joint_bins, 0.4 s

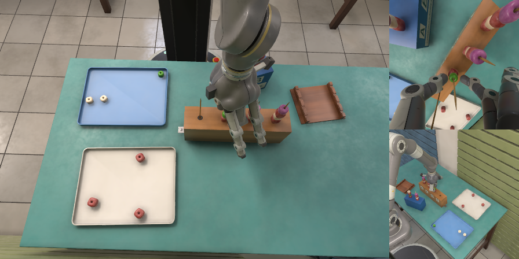R joints -30 31 -4 114 -4 37 -27, 511 226 948, 4 3 -100, 78 62 5, 27, tips 0 -26 176, 30 115 165, 0 24 178, -30 115 164. Torso joints 828. Base. Camera 797 184 1512, -36 -5 -93, -17 98 1

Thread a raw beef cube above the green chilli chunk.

143 130 133 97 114 162 93 56 128 127 128 128 130 127 128 128 128 128 130 126 128 128 128 128
